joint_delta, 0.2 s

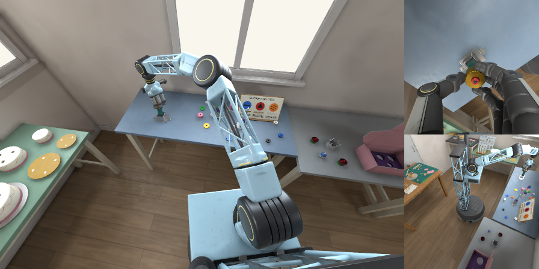R joints -8 67 47 58 -45 71 -160, 838 413 952, -1 0 -100, -87 -48 1, 38, tips 0 -24 173, 30 12 174, 0 37 179, -30 12 174. Torso joints 545. Base. Camera 13 195 1686, 58 -7 -81, -11 -99 0

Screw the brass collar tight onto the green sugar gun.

R488486462503536484702485t500526488i500497499m500465490r500496498 B500500500
